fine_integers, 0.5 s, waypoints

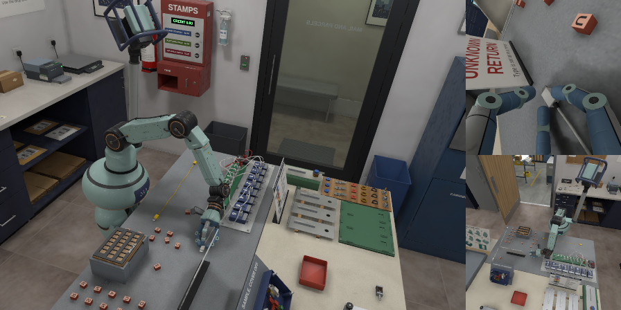R 532 -271 906, 4 -86 -50, -2 50 -86, 24, tips 0 -20 146, 17 10 147, -18 10 147. Base. Camera 879 -1278 2023, -21 82 -53, 95 29 8
53226,-27115,90612,-539,27033,-15540,2438,0,-2002,14642,1746,1000,14650,-1766,1026,14675,0,0,0

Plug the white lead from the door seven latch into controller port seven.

53230,-27281,89417,-554,27011,-15540,1477,0,-1301,14643,1310,732,14511,-1200,750,14547,1,-4,0
